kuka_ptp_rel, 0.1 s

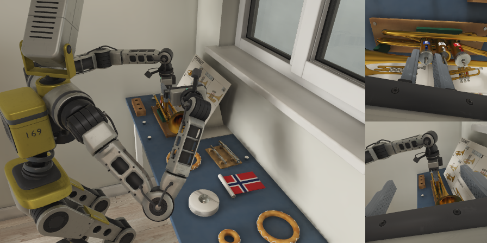R joints 19 47 18 123 -66 67 -29, 397 -206 348, 42 91 -7, 91 -42 2, 110. L joints 89 15 -84 62 -94 95 -164, 553 84 134, 0 0 -100, 52 85 0, 24. Torso joints 331. Base. Camera -200 -924 763, 56 65 -52, 77 -64 2

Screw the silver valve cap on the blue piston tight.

L: GRIP(38.8)
